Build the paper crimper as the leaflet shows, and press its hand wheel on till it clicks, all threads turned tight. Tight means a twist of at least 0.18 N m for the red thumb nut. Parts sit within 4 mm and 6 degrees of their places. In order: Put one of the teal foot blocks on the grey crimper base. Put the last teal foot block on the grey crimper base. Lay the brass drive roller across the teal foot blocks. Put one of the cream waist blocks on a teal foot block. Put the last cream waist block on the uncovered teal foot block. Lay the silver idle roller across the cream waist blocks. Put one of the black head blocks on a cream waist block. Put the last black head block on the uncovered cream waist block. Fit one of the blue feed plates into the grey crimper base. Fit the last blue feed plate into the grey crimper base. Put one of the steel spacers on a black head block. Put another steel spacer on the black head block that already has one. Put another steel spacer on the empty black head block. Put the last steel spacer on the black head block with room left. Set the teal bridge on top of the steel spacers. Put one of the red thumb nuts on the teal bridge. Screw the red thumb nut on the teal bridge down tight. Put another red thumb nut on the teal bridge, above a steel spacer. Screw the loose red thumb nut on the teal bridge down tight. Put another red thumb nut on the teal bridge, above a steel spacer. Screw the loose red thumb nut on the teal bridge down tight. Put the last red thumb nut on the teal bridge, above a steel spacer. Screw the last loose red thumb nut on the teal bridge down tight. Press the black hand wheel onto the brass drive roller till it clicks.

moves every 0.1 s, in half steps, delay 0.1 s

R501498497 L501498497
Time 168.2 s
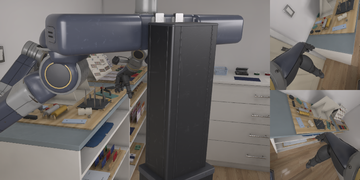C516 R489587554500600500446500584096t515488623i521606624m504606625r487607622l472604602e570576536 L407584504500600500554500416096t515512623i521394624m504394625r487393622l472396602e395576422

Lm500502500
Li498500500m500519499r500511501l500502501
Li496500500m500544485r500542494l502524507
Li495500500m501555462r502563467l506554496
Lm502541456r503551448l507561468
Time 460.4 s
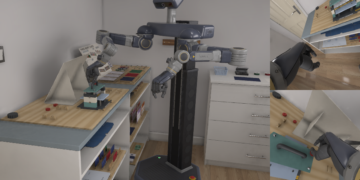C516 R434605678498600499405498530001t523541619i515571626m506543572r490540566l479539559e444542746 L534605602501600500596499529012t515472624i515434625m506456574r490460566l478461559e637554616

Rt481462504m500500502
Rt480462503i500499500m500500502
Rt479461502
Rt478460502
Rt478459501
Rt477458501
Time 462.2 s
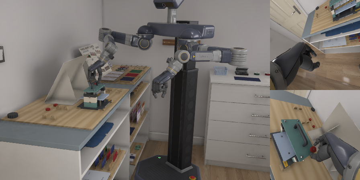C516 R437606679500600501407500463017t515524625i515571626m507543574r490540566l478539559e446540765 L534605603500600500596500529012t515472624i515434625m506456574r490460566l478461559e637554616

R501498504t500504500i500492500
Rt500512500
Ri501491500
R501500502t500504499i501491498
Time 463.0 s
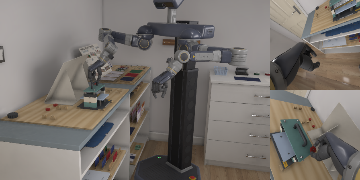C516 R437606679500600500407500464009t516528624i515562626m507544572r490540564l479540557e446540765 L534605602501600500596500529012t515472624i515434626m506456574r490460566l478461559e637554616

R503498501500528500500m500500497r500500497l500500498
R503498501500534500500m500500497l500500498
R503498501500534500500t504530488m500500497r500500497l501501498
R503498503500534500500
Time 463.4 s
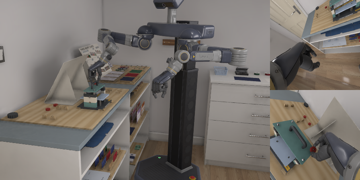C516 R437606679500600500401500484009t513529624i516562626m507544569r490540561l479540555e445540760 L534605602500600500596500530012t515472624i515434625m506456574r490460566l478461559e637554616

R501498504500536500500t508530488m500500497r500501497l500501498e497500463
R501498504500536500500
R504498505500534500500t511530488m500500497r500501498l500500498
R504498505500534500500
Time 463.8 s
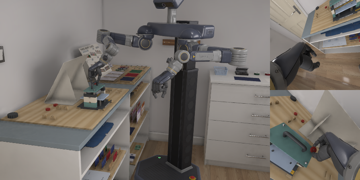C516 R437606679500600500400500507008t509529624i516562626m507544566r490541558l479541553e444541752 L534605602501600500596500530012t515472624i515434625m506456574r490460566l478461559e637554616

R502498506500534500500t514530488m500501498r500501499l500501499
R504498505502522499500e501498477
R504498505t517530488r499501499
hold
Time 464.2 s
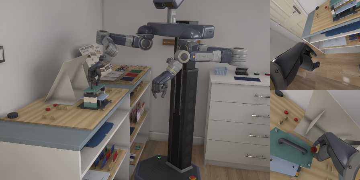C516 R437606679499600500404499528008t507530623i517562626m507545563r490542557l478541551e444542746 L534605602500600500596500530012t515472624i515434626m506456574r490460566l478461559e637554616

Rt519530488r499501499
R501498504500500500500
hold
Rt519531487i504471486
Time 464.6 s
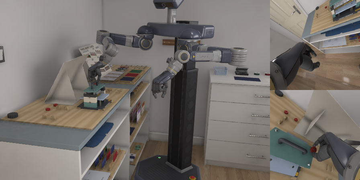C516 R437606679499600500404499528009t508529624i517562626m507545563r489543556l478542551e444542746 L534605603500600500596500529012t515472624i515434625m506456574r490460566l478461559e637554616

hold
R501498502500500500500
Rt519531487i504472487
hold
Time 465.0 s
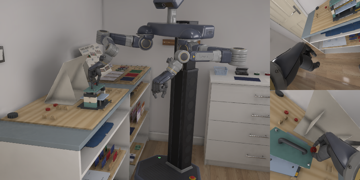C516 R437606679499600500404499527009t509529624i516562626m507545563r489543556l478542551e444542746 L534605602501600500596500529012t515472624i515434625m506456574r490460566l478461559e637554616

Rt520532486
Rt517531487
Rt510515496i501486495
Rt499500500i499500500
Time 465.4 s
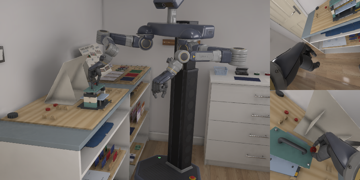C516 R437606679499600500404499527009t511529624i517562626m507545563r489543556l478542551e444542746 L534605603500600500596500529012t515472624i515434625m506456574r490460566l478461559e637554616

Rt500498500i500502500
Rt501497500i500503500
Rt501497500i500503500
Rt502495500i499506500m500499503r500499502l500499502
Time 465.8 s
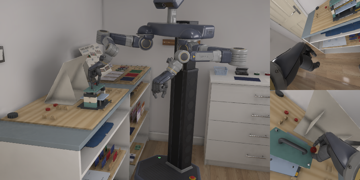C516 R437606679499600500404499527014t510526624i517565626m507545563r489543556l478542551e444542746 L534605602500600500596500529012t515472624i515434625m506456574r490460566l478461559e637554616

Rt503498500i499505499m500499507r500499504l501498503
Rt504500500i499503499m500498507l501497504
Rm499500506r500499506l501499505
Rt502501500i499500500m499500505
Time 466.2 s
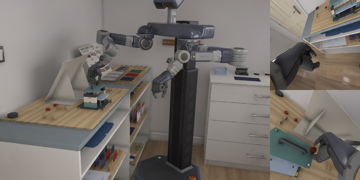C516 R437606679499600500404499527018t513523624i516570625m507543569r490542559l479540554e444542746 L534605603500600500596500529012t515472624i515434625m506456574r490460566l478461559e637554616

Rr500499505l500500503
Rr500500502
Rr500500502l500500502
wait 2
R501496504
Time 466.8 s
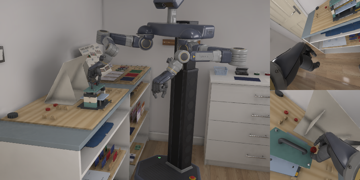C516 R437606679499600500404499527018t514524624i515570625m506543574r490541566l478539559e444542746 L534605602500600500596500529012t515472624i515434625m506456574r490460566l478461559e637554616

R500488508499500498500t501498500i500501500
R496470520501492497500
R485448534504480501500i500501500
R476428549505468503500
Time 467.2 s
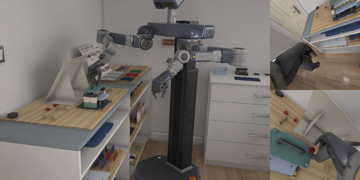C516 R436603681500600501403500525019t515522624i515571625m506543574r490541566l478539560e444540749 L534605602500600500596500529012t515472624i515434625m506456574r490460566l478461559e637554616

R468414566507456502500e513494611
R463408576509448501500e520522624
R460406581509446501500e530526618
R460406579509446501500e540514609
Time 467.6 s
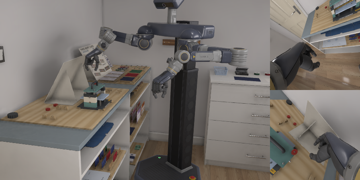C516 R430585694497600506400498494020t515522624i515572625m506543574r490541566l478539560e448538771 L534605603500600500596500529012t515472624i515434626m506456574r490460566l478461559e637554616

R462406579509446501500e547502597
R462404579509446503500e548496581
R462404579509444503500
R461422577508448504500
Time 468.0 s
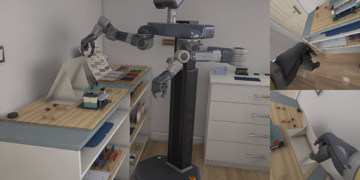C516 R421564711493599510411498455020t515522624i515572625m506543574r490541566l478539560e457539792 L534605603500600500596500529012t515472624i515434625m506456574r490460566l478461559e637554616

R456450574507452502500
R450492568507458502500
R444534563506466505500e516546524
R442564562504470505500
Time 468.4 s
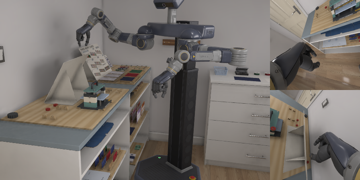C516 R411553727487598511433500426020t515522624i515572625m506543574r490541566l478539560e463544800 L534605603500600500596500529012t515472624i515434625m506456574r490460566l478461559e637554616

R441578560503472503500
R441584558503474503500
R441586558502474506500e512556505
R441584558502474506500
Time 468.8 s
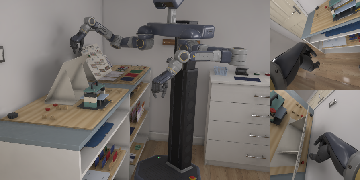C516 R397570740482598510450500413020t515522624i515572625m506543574r490541566l478539560e465558803 L534605603500600500596500529012t515472624i515434625m506456574r490460566l478461559e637554616

R441582558504474505500
R442584556504476505500
R445584553502478506500
R453584544501480504500
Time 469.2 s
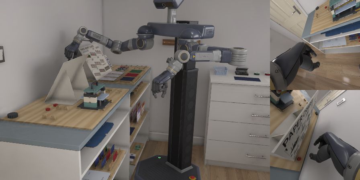C516 R383589753478597508468500405020t515522624i515572625m506543574r490541566l478539560e465567801 L534605603500600500596500529012t515472624i515434626m506456574r490460566l478461559e637554616

R464584534501486504500e487520479
R474586525e495522485
R482586516
R487580512
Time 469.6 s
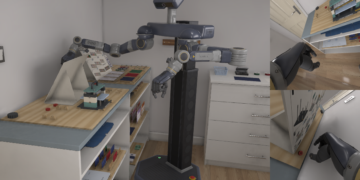C516 R374608760475597505478499403020t515522624i515572625m506543574r490541566l478539560e463573796 L534605603501600500596500529012t515472624i515434626m506456574r490460566l478461559e637554616

R488570510
R492552507
R497534503
R499514503
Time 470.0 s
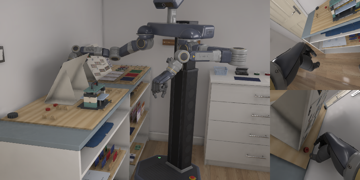C516 R371624762475597505478500403020t515522624i515572625m506543574r490541566l478539560e462578792 L534605603501600500596500529012t515472624i515434625m506456574r490460566l478461559e637554616

hold
R503498501
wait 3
R504498499
hold
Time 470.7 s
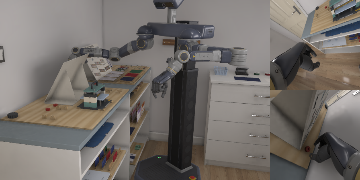C516 R371626763475597506478500403020t515522624i515572625m506543574r490541566l478539560e462579791 L534605603501600500596500529012t515472624i515434625m506456574r490460566l478461559e637554616

hold
hold
R504508499500498500500
R504520499
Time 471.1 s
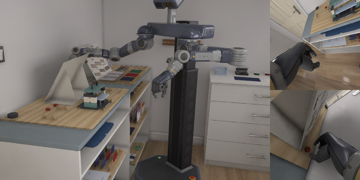C516 R371626763475597506478500403020t515522624i515572625m506543574r490541566l478539560e462579791 L534605603501600500596500529012t515472624i515434626m506456574r490460566l478461559e637554616

R504532499
R504536499t500504500i500496500
R502528499i500495500
R503514501t500504500
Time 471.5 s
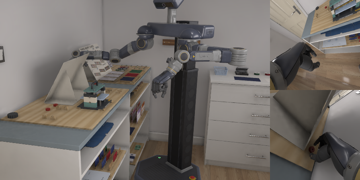C516 R371634762475597505478500402018t515523624i516570625m506543574r490541566l478539560e462582790 L534605603501600500596500529012t515472624i515434625m506456574r490460566l478461559e637554616

Rt500504500i500495500
R503498501i500496500
Rt499503500
Rt500501500
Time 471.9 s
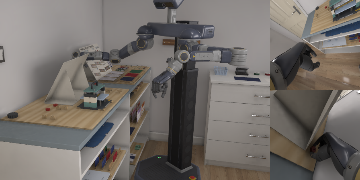C516 R371635763475597505478500402012t515527624i516566626m506543574r490541566l478539560e463583789 L534605603501600500596500529012t515472624i515434626m506456574r490460566l478461559e637554616

Rt500505499i500494498m500500499r500500499l501500499
Rt501509498i501489497m500500497r500500497l501500497
R502490499t501510497
R504480499t501512497i501489497m500500497r500500497l501500497
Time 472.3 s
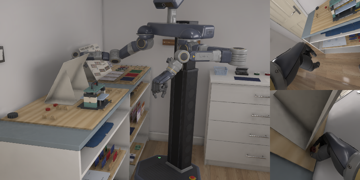C516 R371635762475597505478500402011t515528624i515564625m506543573r490541565l479539559e462583789 L534605603501600500596500529012t515472624i515434625m506456574r490460566l478461559e637554616

R506458500m500500497r500500497l501500498e501482516
R506438500m500500497l501500498
R510418497m500500497r500500497l500500498
R511406495
